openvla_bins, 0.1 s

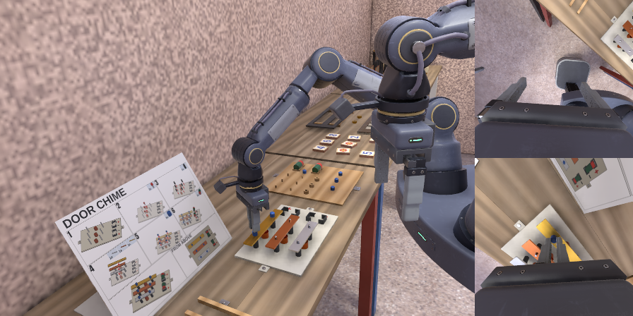R 48 191 1060, 9 92 38, -41 -31 86, 10. L 244 53 586, 9 92 38, 1 -38 92, 110. Base. Camera 651, -9 -92 -38

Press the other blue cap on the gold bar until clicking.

128 128 128 128 128 128 0 128 128 128 128 128 128 255 128 128 128
